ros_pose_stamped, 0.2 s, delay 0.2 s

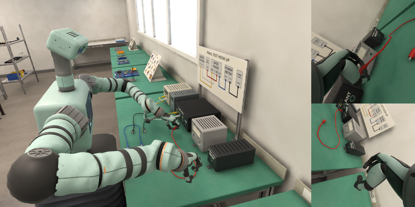R 431 -374 1051, 31 -10 -94, 75 63 18, 15, tips 14 20 90, 14 59 91, 5 36 62. L 507 78 943, 35 -11 -93, -74 58 -35, 2, tips 15 -28 90, 16 -48 91, 5 -37 53. Base. Camera 222 -847 1553, 17 89 -42, 97 -22 -7
right_pose: {position: {x: 0.4307, y: -0.3744, z: 1.0511}, orientation: {x: 0.429, y: 0.888, z: 0.023, w: 0.166}}
right_gripper: {position: 0.0148}
right_thumb: {thumb_x: 0.0142, thumb_y: 0.0200, thumb_z: 0.0903}
right_index: {index_x: 0.0141, index_y: 0.0586, index_z: 0.0914}
right_middle: {middle_x: 0.0054, middle_y: 0.0363, middle_z: 0.0625}
left_pose: {position: {x: 0.5073, y: 0.0776, z: 0.9427}, orientation: {x: -0.439, y: 0.879, z: -0.129, w: 0.135}}
left_gripper: {position: 0.0018}
left_thumb: {thumb_x: 0.0145, thumb_y: -0.0281, thumb_z: 0.0896}
left_index: {index_x: 0.0162, index_y: -0.0477, index_z: 0.0910}
left_middle: {middle_x: 0.0052, middle_y: -0.0373, middle_z: 0.0526}
base: {forward: 0.0000, left: 0.0000, turn_left: 0.000}

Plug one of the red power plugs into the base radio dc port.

right_pose: {position: {x: 0.4306, y: -0.3742, z: 1.0512}, orientation: {x: 0.429, y: 0.888, z: 0.023, w: 0.166}}
right_thumb: {thumb_x: 0.0142, thumb_y: 0.0198, thumb_z: 0.0904}
right_index: {index_x: 0.0141, index_y: 0.0593, index_z: 0.0910}
right_middle: {middle_x: 0.0054, middle_y: 0.0363, middle_z: 0.0620}
left_pose: {position: {x: 0.5010, y: 0.1282, z: 0.9428}, orientation: {x: -0.310, y: 0.934, z: -0.091, w: 0.151}}
left_gripper: {position: 0.0000}
left_thumb: {thumb_x: 0.0158, thumb_y: -0.0372, thumb_z: 0.0855}
left_index: {index_x: 0.0174, index_y: -0.0386, index_z: 0.0858}
left_middle: {middle_x: 0.0052, middle_y: -0.0373, middle_z: 0.0525}
base: {forward: 0.0000, left: 0.0001, turn_left: 0.000}
